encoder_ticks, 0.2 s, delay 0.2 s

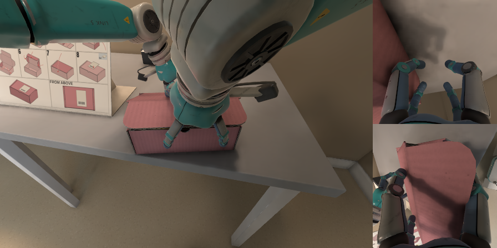R joints 80 23 -93 116 -140 89 162, 393 -29 911, 56 0 -83, -58 71 -39, 126, tips 0 -73 123, 74 0 122, 0 75 122, -73 0 123. L joints 67 9 -59 41 -102 55 78, 595 -18 855, 18 -45 -87, 75 64 -17, 55, tips 0 35 123, 33 0 123, 0 -34 123, -35 0 123. Torso joints 498. Base. Head -2 42. Camera 160 -3 1099, 75 -3 -66, -4 -100 0
2954,2305,984,3369,460,3062,3890,126,0,-73,123,74,0,122,0,75,122,-73,0,123,2807,2153,1372,2518,885,2674,2934,55,0,35,123,33,0,123,0,-34,123,-35,0,123,498,0,0,2048,2022,2521

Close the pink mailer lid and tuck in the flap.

2966,2341,1057,3271,629,2983,3740,126,0,-73,123,72,0,124,0,70,124,-73,0,123,2806,2152,1368,2524,882,2673,2947,57,0,35,123,38,0,123,0,-36,123,-35,0,123,498,0,0,2048,2022,2521
